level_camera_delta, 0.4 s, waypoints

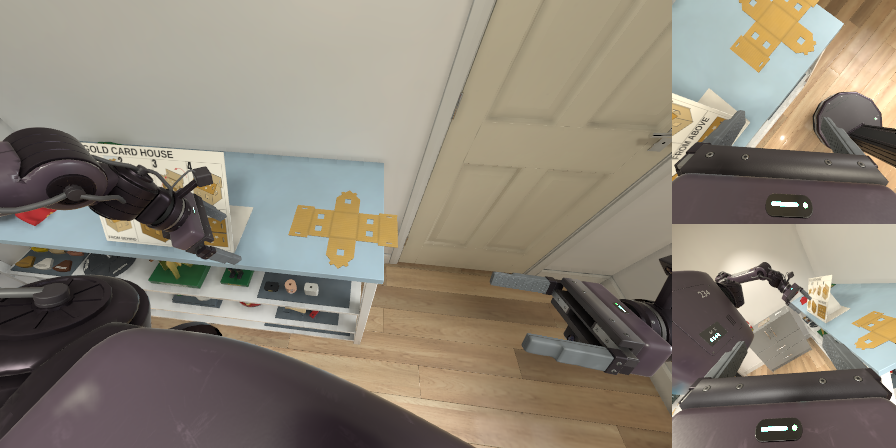R 238 331 124, -97 7 22, 23 44 87, 110. L -236 443 319, 34 90 27, 46 9 -88, 110. Base. Camera 1471, 0 78 62, 100 0 0

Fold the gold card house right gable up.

B505501511
